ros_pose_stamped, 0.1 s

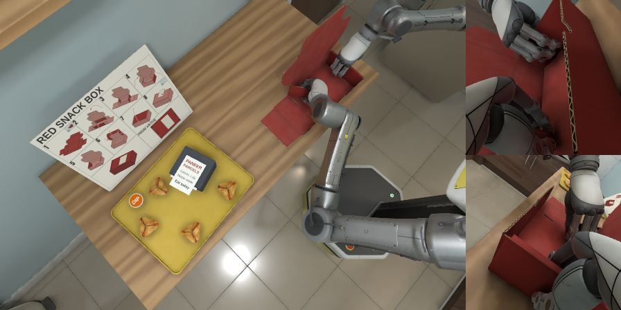R 566 -150 25, 0 1 -100, 4 100 1, 3, tips 18 43 131, 24 62 134, 6 63 133, -11 63 130. L 600 35 23, 43 4 -90, -37 92 -14, 2, tips 17 -42 133, 24 -60 134, 6 -60 133, -12 -58 131. Base. Camera 460 568 939, 18 -18 -97, -71 -71 0
right_pose: {position: {x: 0.5662, y: -0.1500, z: 0.0250}, orientation: {x: 0.021, y: 1.000, z: 0.004, w: 0.001}}
right_gripper: {position: 0.0031}
right_thumb: {thumb_x: 0.0176, thumb_y: 0.0432, thumb_z: 0.1312}
right_index: {index_x: 0.0244, index_y: 0.0622, index_z: 0.1337}
right_middle: {middle_x: 0.0061, middle_y: 0.0628, middle_z: 0.1333}
right_ring: {ring_x: -0.0107, ring_y: 0.0631, ring_z: 0.1303}
left_pose: {position: {x: 0.5996, y: 0.0349, z: 0.0227}, orientation: {x: -0.200, y: 0.954, z: -0.024, w: 0.223}}
left_gripper: {position: 0.0017}
left_thumb: {thumb_x: 0.0173, thumb_y: -0.0420, thumb_z: 0.1327}
left_index: {index_x: 0.0240, index_y: -0.0601, index_z: 0.1343}
left_middle: {middle_x: 0.0062, middle_y: -0.0597, middle_z: 0.1334}
left_ring: {ring_x: -0.0119, ring_y: -0.0583, ring_z: 0.1312}
base: {forward: 0.0000, left: 0.0000, turn_left: 0.000}

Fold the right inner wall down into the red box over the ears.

right_pose: {position: {x: 0.5673, y: -0.1488, z: 0.0135}, orientation: {x: 0.022, y: 1.000, z: 0.002, w: -0.001}}
right_gripper: {position: 0.0000}
right_thumb: {thumb_x: 0.0206, thumb_y: 0.0722, thumb_z: 0.1165}
right_index: {index_x: 0.0221, index_y: 0.0462, index_z: 0.1268}
right_middle: {middle_x: 0.0058, middle_y: 0.0545, middle_z: 0.1300}
right_ring: {ring_x: -0.0107, ring_y: 0.0598, ring_z: 0.1292}
left_pose: {position: {x: 0.6001, y: 0.0334, z: 0.0377}, orientation: {x: -0.128, y: 0.966, z: -0.053, w: 0.217}}
left_gripper: {position: 0.0084}
left_thumb: {thumb_x: 0.0163, thumb_y: -0.0380, thumb_z: 0.1327}
left_index: {index_x: 0.0240, index_y: -0.0650, index_z: 0.1343}
left_middle: {middle_x: 0.0062, middle_y: -0.0647, middle_z: 0.1344}
left_ring: {ring_x: -0.0119, ring_y: -0.0643, ring_z: 0.1312}
base: {forward: 0.0000, left: -0.0001, turn_left: 0.000}
